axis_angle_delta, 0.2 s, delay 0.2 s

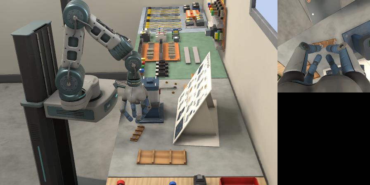R 326 -80 890, -1 0 -100, 87 50 -1, 28, tips 0 -24 157, 23 0 157, 0 23 157, -23 0 157. Base. Camera 767 -1436 1713, -27 86 -44, 96 27 -5

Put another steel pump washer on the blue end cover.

position: 0.0 -1.6 -3.6; rotation: -0.09 -0.25 0.96 2.4; gripper: 2.8; thumb: 0.0 0.0 0.0; index: 0.0 0.0 0.0; middle: 0.0 0.1 0.0; ring: -0.1 0.0 0.0
base: 0.0 0.0 0.0
